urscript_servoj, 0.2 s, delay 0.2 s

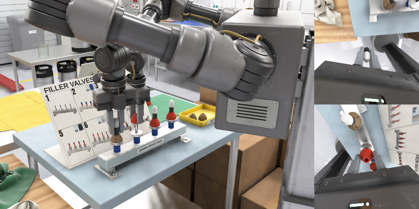R joints 106 2 -111 107 -66 9 139, 443 -24 155, 0 0 -100, 82 -57 1, 38. L joints 114 28 -110 131 -70 11 148, 409 188 212, 0 0 -100, -68 -73 0, 17. Torso joints 805. Base. Camera -2 928 615, 34 -87 -36, -93 -36 0
servoj([1.8512, 0.0280, -1.9454, 1.8694, -1.1465, 0.1601, 2.4300]) # right
rq_move(166) # right
servoj([1.9878, 0.4940, -1.9122, 2.2852, -1.2287, 0.1875, 2.5865]) # left
rq_move(216) # left
set_torso([0.805])
set_base([0.000, 0.000, 0.0000])

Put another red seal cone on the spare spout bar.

servoj([1.7931, 0.0104, -1.9968, 1.8454, -1.1119, 0.1018, 2.4174]) # right
rq_move(196) # right
servoj([1.9870, 0.4940, -1.9124, 2.2873, -1.2284, 0.1853, 2.5884]) # left
rq_move(236) # left
